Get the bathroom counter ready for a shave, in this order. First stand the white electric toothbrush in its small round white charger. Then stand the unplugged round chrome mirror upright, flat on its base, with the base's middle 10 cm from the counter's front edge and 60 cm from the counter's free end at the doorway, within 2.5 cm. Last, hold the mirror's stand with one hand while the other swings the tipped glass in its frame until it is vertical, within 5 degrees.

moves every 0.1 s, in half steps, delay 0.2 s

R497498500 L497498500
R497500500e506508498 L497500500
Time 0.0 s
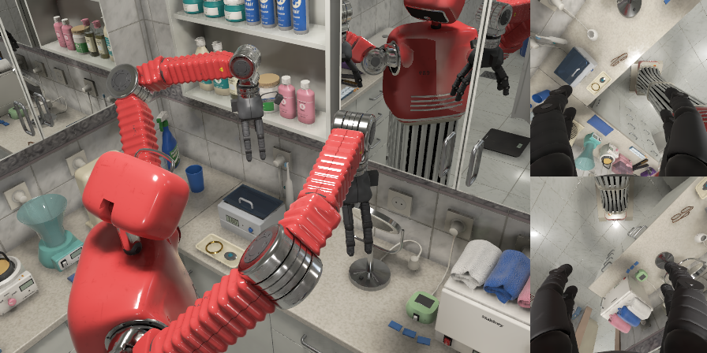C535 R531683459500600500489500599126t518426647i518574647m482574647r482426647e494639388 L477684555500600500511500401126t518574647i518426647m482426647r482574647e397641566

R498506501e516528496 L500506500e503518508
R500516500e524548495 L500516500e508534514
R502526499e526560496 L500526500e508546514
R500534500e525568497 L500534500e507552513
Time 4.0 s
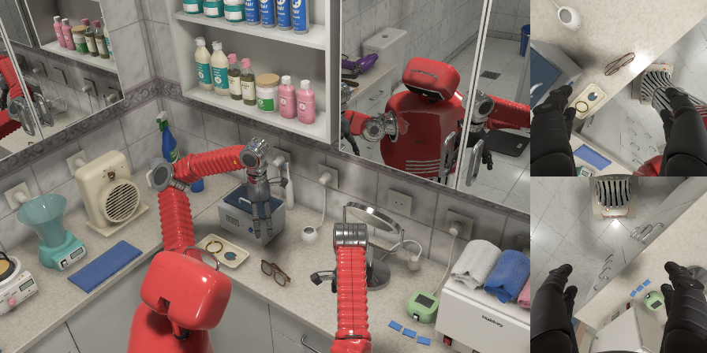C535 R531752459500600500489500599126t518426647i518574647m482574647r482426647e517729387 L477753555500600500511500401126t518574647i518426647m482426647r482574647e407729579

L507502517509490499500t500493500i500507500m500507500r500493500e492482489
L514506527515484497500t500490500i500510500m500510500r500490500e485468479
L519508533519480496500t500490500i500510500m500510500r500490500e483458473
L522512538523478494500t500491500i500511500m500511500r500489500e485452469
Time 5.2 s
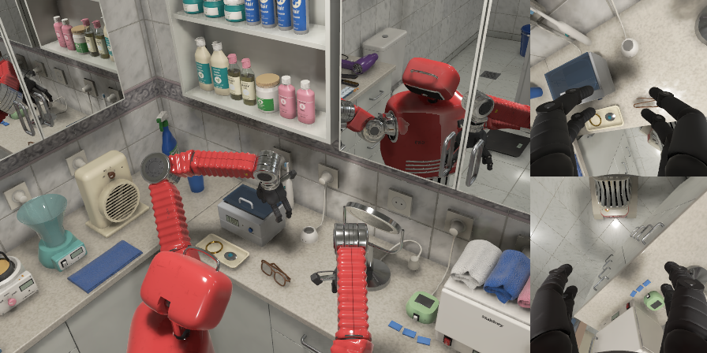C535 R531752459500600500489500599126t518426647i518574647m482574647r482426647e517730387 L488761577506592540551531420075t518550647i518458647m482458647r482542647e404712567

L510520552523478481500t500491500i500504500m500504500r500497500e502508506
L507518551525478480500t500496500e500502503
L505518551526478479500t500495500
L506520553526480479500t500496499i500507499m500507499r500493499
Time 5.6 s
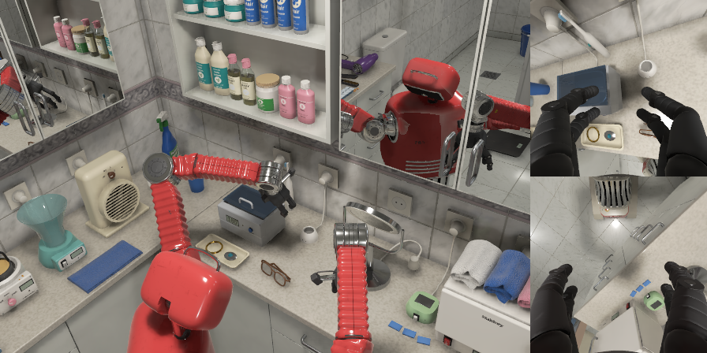C535 R531752459500600500489500599126t518426647i518574647m482574647r482426647e517730387 L491765588509583556568536436058t518538647i518464647m482464647r482536647e404714568

L509522553524480478500t500488498i500517496m500517496r500482496
L507520551522480476500t500498500i500501500m500501500r500498500
L507520551522482476500t500502501i500494501m500494501r500506501
L505520551524484475500t500505501
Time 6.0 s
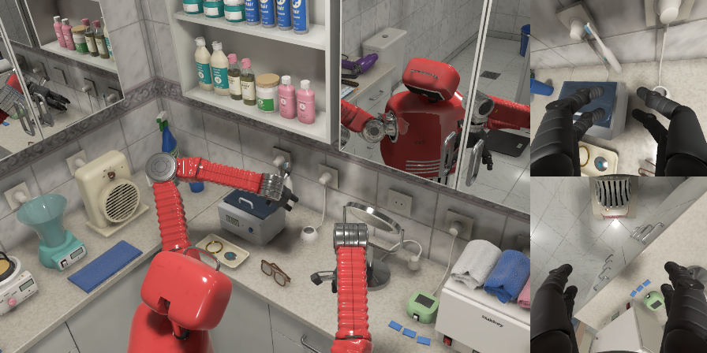C535 R531752459500600500489500599126t518426647i518574647m482574647r482426647e517730387 L492769600511570571582534454039t518530646i518475645m482475645r482525645e405714569

L506520553524484475500
L506520553525484472500
L506520553525486472500
L506520553525488472500e522516514
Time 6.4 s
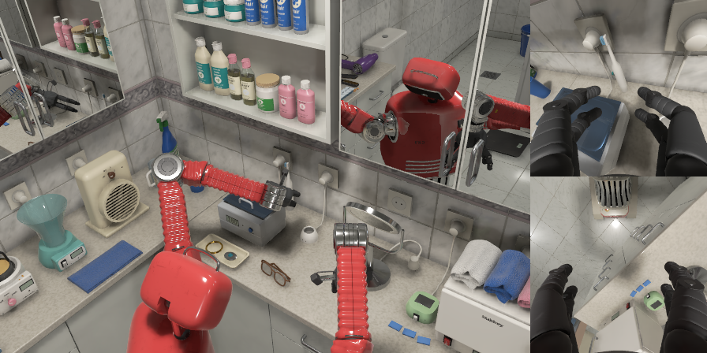C535 R531752459500600500489500599126t518426647i518574647m482574647r482426647e517730387 L494773611512555583592525470052t518534647i518466647m482466647r482534647e408717572

L507520551522490472500e522516514
L507518547520492473500
L504514539518494477500
L502512530513494483500
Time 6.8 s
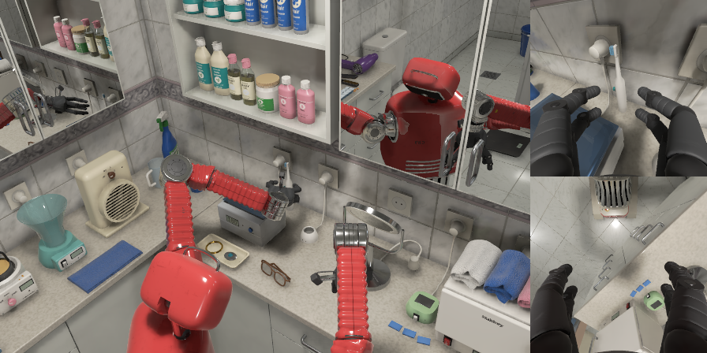C535 R531752459500600500489500599126t518426647i518574647m482574647r482426647e517730387 L496777622514538592598510481052t518534647i518466647m482466647r482534647e412721575

L502506520509496489500
L500502510505498494500
hold
hold
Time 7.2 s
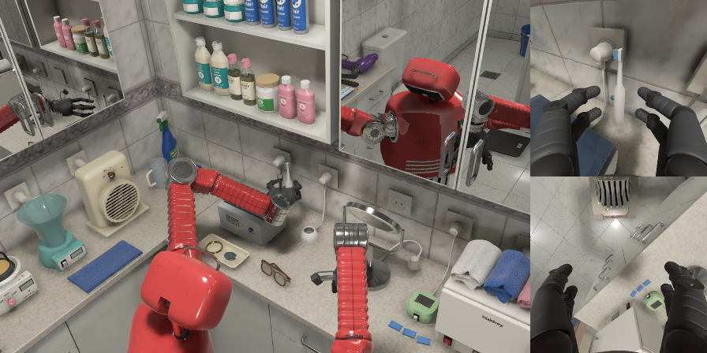C535 R531752459500600500489500599126t518426647i518574647m482574647r482426647e517730387 L497780628514528595599500485052t518534647i518466647m482466647r482534647e414727579

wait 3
L497494500
hold
L498494501
hold
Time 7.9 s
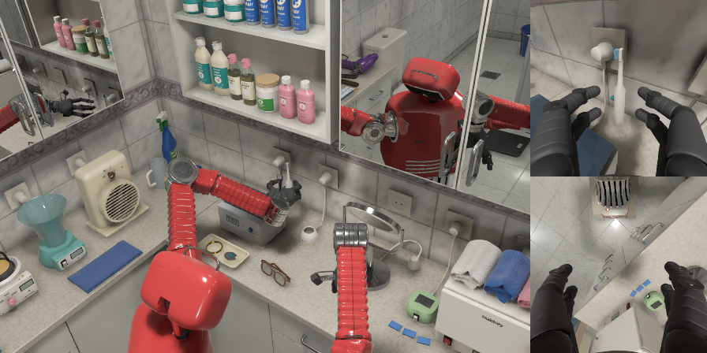C535 R531752459500600500489500599126t518426647i518574647m482574647r482426647e517730387 L496780628514528595599500485052t518534647i518466647m482466647r482534647e414727579

hold
hold
L501502512t500496500i500504500m500504500r500496500
L504506526t500495500i500505500m500505500r500495500
L505512541t500495500i500505500m500505500r500495500
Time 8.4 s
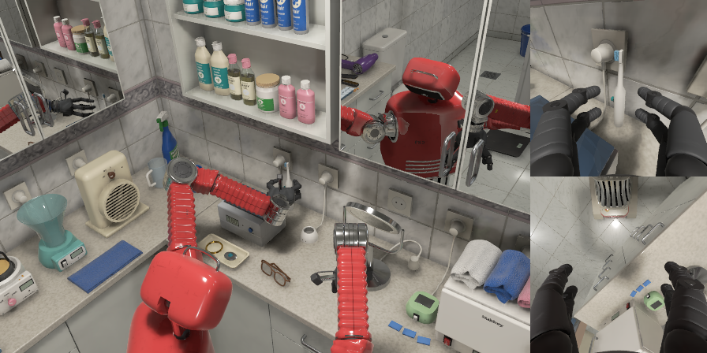C535 R531752459500600500489500599126t518426647i518574647m482574647r482426647e517730387 L496779629514528595599500485052t518534647i518466647m482466647r482534647e414727579

L508514549t500495499i500507499m500507499r500493499
L509514553t500498500i500501500m500501500r500499500
L509514550r500499500
L507512544t500501500r500501500
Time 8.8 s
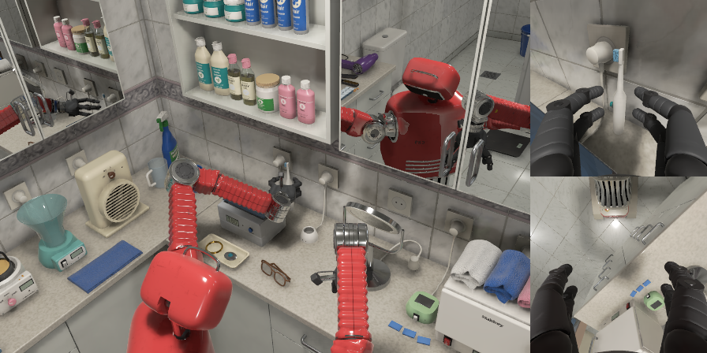C535 R531752459500600500489500599126t518426647i518574647m482574647r482426647e517730387 L498782636514528595599500485041t518529647i518471647m482471647r482529647e415730580

L505508531
L503502518
hold
hold
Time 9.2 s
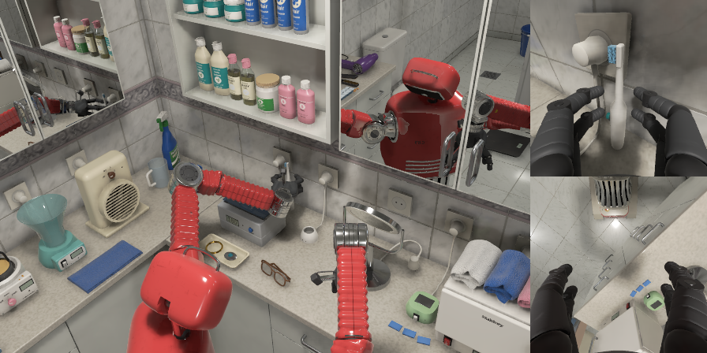C535 R531752459500600500489500599126t518426647i518574647m482574647r482426647e517730387 L500785645514528595599500485041t518528646i518471647m482471647r482528646e417734582

Lt500499500i500502500m500502500r500499500
Lt500495500i500505500m500505500r500495500
Li500505500m500505500
Lt500495500i500505500m500505500r500495500
Lt500496500i500505500m500505500r500495500
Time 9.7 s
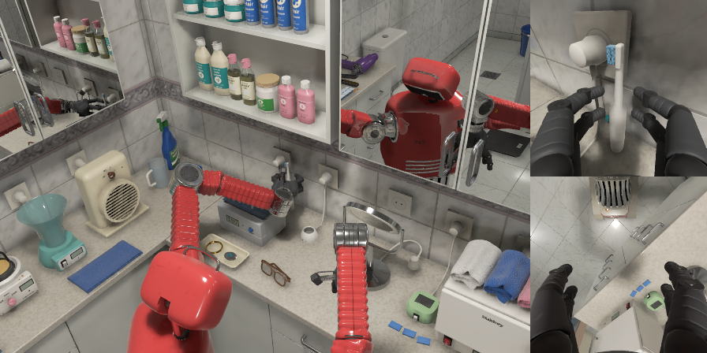C535 R531752459500600500489500599126t518426647i518574647m482574647r482426647e517730387 L500785646514528595599500485038t518527646i518473647m482473647r482527646e417734582

Lt500496500i500505500m500505500r500495500
Lt500496500i500505500m500505500r500495500
Lt500496500i500505500m500505500r500495500
Lt500496500i500505500m500501500r500501500
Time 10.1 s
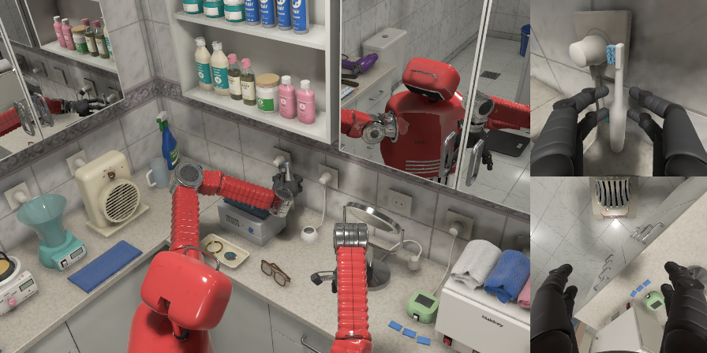C535 R531752459500600500489500599126t518426647i518574647m482574647r482426647e517730387 L500785646514528595599500485026t518521646i518479647m482479647r482521646e417734582

Lt500496500i500505500r500501500
Lt500496500i500505500m500500499
Lt500496500i500505500
Lt500496501i500505500
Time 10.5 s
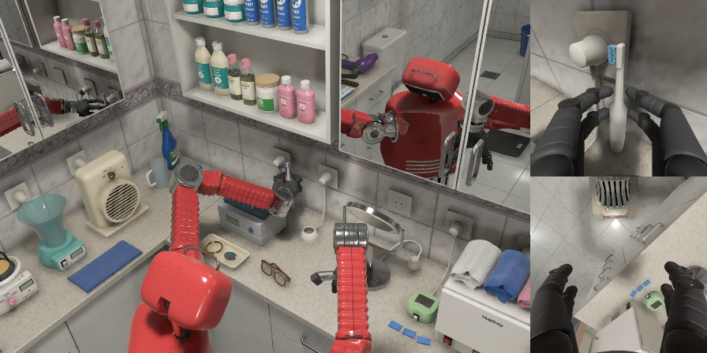C535 R531752459500600500489500599126t518426647i518574647m482574647r482426647e517730387 L500785646514528595599500485015t518516646i518485647m482480647r482520647e417734582

Lt500496500i500505500
Lt500495500i500506500
Lt500494500i500506500
Lt500495500
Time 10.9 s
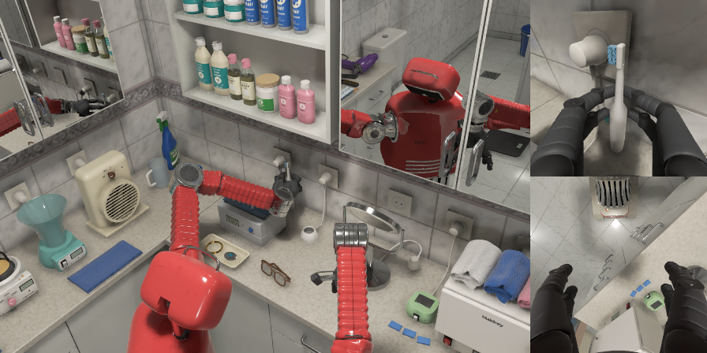C535 R531752459500600500489500599126t518426647i518574647m482574647r482426647e517730387 L500785646514528595599500485005t518511647i518490647m482480647r482521647e417734582

Lt500499499i500503498m500503499r500496499
Lt500494496i500511494m500511496r500489496
Lt500489493i500519489m500519493r500481492
Lt500485492i500522487m500523491r500477490
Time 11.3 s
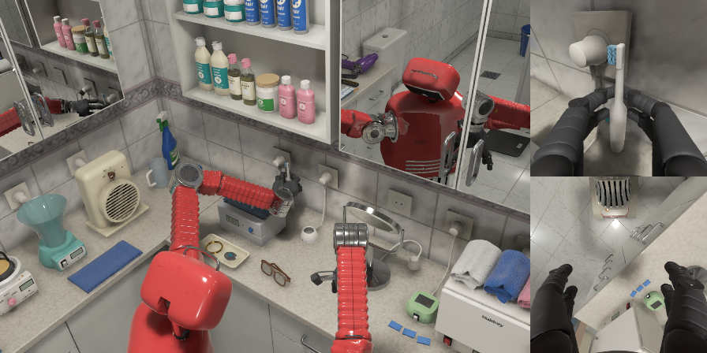C535 R531752459500600500489500599126t518426647i518574647m482574647r482426647e517730387 L500785646514528595599500485000t518508647i518494647m482480646r482520647e417734582

Lm500522491
Li500521488
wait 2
L500486493
L502474486
L507464473
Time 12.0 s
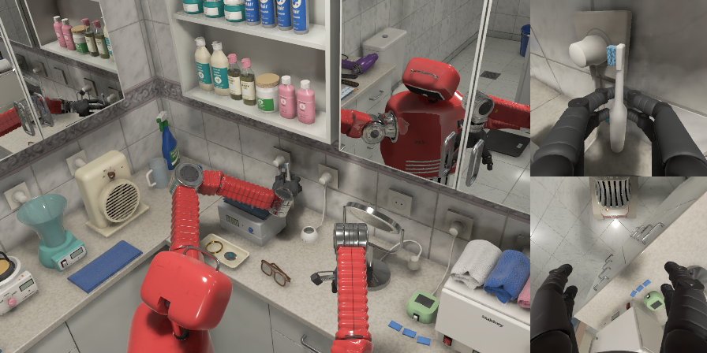C535 R531752459500600500489500599126t518426647i518574647m482574647r482426647e517730387 L500785646514528595599500485000t518506645i518496646m482482646r482518646e417734582

L513462456502502499500
L516464444500504500500
L518464436500506500500
L521464433500506500500e507482493
